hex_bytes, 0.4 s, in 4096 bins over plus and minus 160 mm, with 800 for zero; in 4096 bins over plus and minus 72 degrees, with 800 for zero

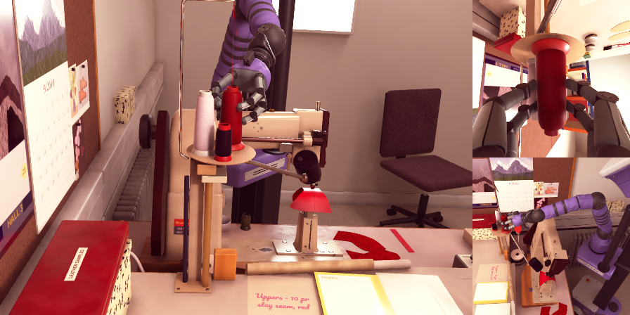R 4 261 968, -33 48 -81, 93 0 -38, 37, tips 18 -26 146, 18 27 146, -18 24 146, -18 -23 145. Camera 1515, 2 35 94, 100 -5 0

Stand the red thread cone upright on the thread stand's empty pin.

81880580C800800800D228017868348008B88628008A3855800768851
